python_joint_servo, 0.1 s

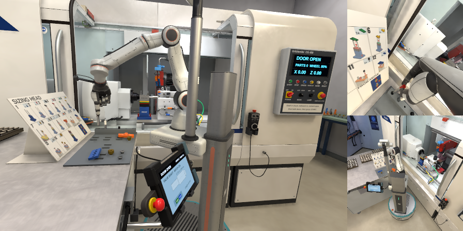R joints -43 10 112 -63 69 85, 522 263 1067, 0 0 -100, 80 -60 0, 1, tips 21 50 176, 23 81 178, 9 64 89, -14 60 80, -31 60 72. Torso joints 582. Base. Camera -393 911 1273, 49 -85 -20, -86 -51 4
arm.servo_j([-0.757, 0.180, 1.951, -1.092, 1.209, 1.478])
arm.gripper.move(0.001)
arm.move_thumb(0.021, 0.050, 0.176)
arm.move_index(0.023, 0.081, 0.178)
arm.move_middle(0.009, 0.064, 0.089)
arm.move_ring(-0.014, 0.060, 0.080)
arm.move_little(-0.031, 0.060, 0.072)
torso.move(0.582)
base.move(0.000, 0.000, 0.000)

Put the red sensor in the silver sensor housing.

arm.servo_j([-0.729, 0.130, 1.933, -1.084, 1.256, 1.394])
arm.gripper.move(0.000)
arm.move_thumb(0.022, 0.057, 0.174)
arm.move_index(0.023, 0.074, 0.176)
arm.move_middle(0.009, 0.063, 0.089)
arm.move_ring(-0.015, 0.060, 0.080)
